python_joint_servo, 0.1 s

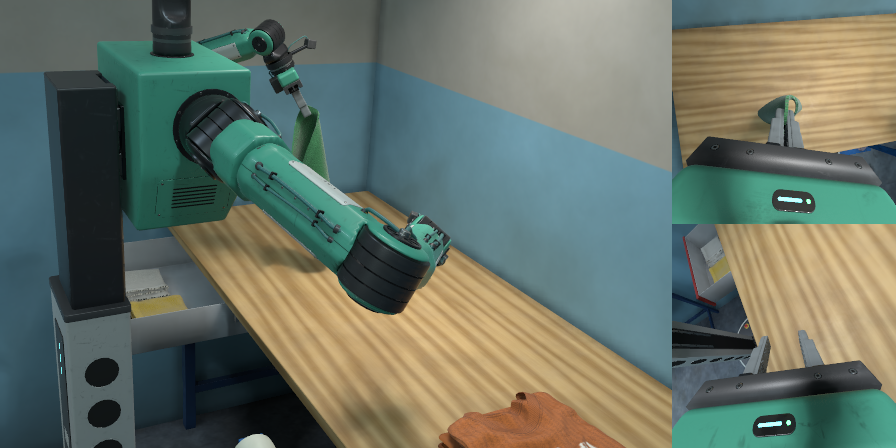R joints 40 78 -66 125 101 -50 -38, 396 -252 1006, 0 63 -77, 94 -27 -22, 42. L joints 57 72 -39 134 78 -87 37, 491 310 1231, 47 -16 -87, -31 -95 0, 3. Torso joints 780. Base. Camera -367 -1408 1696, 46 81 -37, 88 -47 6
right.servo_j([0.699, 1.360, -1.145, 2.188, 1.767, -0.866, -0.664])
right.gripper.move(0.042)
left.servo_j([0.998, 1.258, -0.679, 2.332, 1.360, -1.521, 0.649])
left.gripper.move(0.003)
torso.move(0.780)
base.move(0.000, 0.000, 0.000)

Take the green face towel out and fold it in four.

right.servo_j([0.694, 1.357, -1.149, 2.185, 1.764, -0.861, -0.668])
left.servo_j([1.101, 1.182, -0.779, 2.330, 1.312, -1.565, 0.746])
left.gripper.move(0.000)
torso.move(0.783)
